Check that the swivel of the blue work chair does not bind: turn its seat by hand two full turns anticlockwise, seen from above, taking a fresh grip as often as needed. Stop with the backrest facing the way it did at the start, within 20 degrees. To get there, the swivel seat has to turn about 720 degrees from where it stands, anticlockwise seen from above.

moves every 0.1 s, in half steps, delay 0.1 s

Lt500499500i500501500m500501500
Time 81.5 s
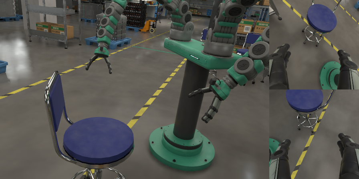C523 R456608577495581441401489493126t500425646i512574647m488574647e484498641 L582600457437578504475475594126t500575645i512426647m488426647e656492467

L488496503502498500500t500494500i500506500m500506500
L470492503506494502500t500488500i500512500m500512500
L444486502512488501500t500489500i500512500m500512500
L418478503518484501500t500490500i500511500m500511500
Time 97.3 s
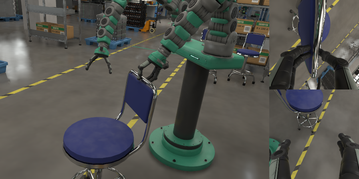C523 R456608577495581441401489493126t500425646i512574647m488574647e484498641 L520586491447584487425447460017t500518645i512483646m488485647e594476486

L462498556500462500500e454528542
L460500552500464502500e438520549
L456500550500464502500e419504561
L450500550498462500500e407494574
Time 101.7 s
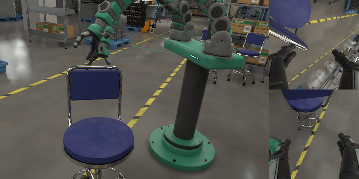C523 R456608577495581441401489493126t500425646i512574647m488574647e485498641 L446564506455576454455436438101t500559646i512442647m488442647e527472543

L471508465492566506500
L483506475494554506500
L493506482496542504500
L493506484498536504500
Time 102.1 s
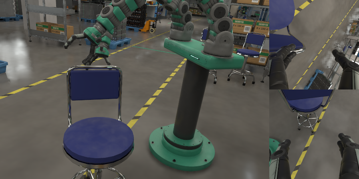C523 R456608577495581441401489493126t500425646i512574647m488574647e485498641 L441565501437573473435431467101t500559646i512442647m488442647e532473526

L495504486496536506500
L501506488496540506500
L508508492498546506500e506502452
R500500500 L520516497498554506500e515512435
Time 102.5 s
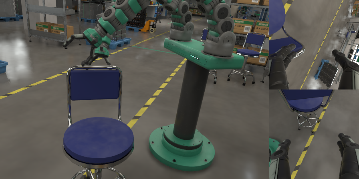C523 R456608577495581441401489493126t500425646i512574647m488574647e485498641 L440565499429569489432428489101t500559646i512442647m488442647e533472518

L530514501498562508500
R500500500 L538510506496568510500
L546510510499570512500
L549510512501570512500
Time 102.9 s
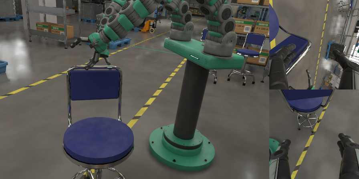C523 R456608577495581441401489493126t500425646i512574647m488574647e485498641 L447568502427565521438424523101t500559646i512441647m488442647e537475504

L551512514501570512500
L547518512503570512500
L540524510505570512500
L530532503504566510500
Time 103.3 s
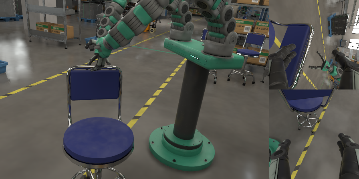C523 R456608577495581441401489493126t500425646i512574647m488574647e485498641 L458570506442560555464421549101t500559646i512441647m488442647e539482489

L516538499506556510500
L508546498506546508500
L502546498504530506500
L498536498502514504500
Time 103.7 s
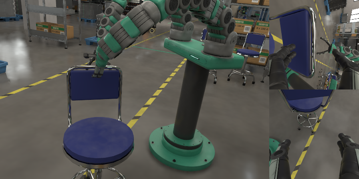C523 R456608577495581441401489493126t500425646i512574647m488574647e485498641 L462579506465556575490418556101t500559646i512441647m488442647e533500478

L500520500
L498506500
L498502500500500500500
hold
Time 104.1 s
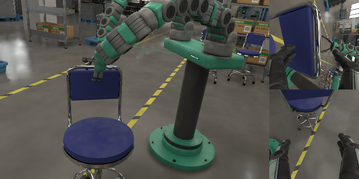C523 R456608577495581441401489493126t500425646i512574647m488574647e485498641 L463583506467555577492417556101t500559646i512441647m488442647e531507477

L500500500
L496496498500498500500
L492492496500494500500
L488490499500490500500
L484492499500490500500
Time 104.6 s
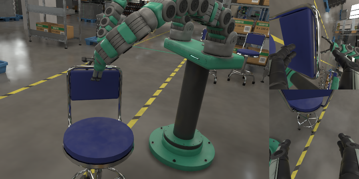C523 R456608577495581441401489493126t500425646i512574647m488574647e485498641 L462582506466555577491417555101t500559646i512441647m488442647e531507477

L484496499500490500500
L484502501500488500500
L484512505500488500500
L484520509500490500500t500495500i500502500m500502500
